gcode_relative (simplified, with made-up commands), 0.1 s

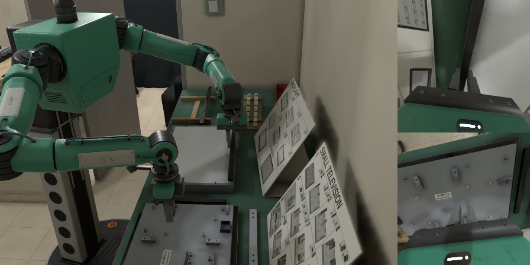R 594 -413 118, 1 0 -100, -24 97 0, 14. L 622 96 67, 1 0 -100, -97 -24 -1, 17. Base. Camera 1009 -1196 814, -33 83 -46, 94 35 -5

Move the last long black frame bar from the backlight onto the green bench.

T2 G91 G1 X0.0 Y0.0 Z0.0 A0.0 B0.0 C0.0 S0.1
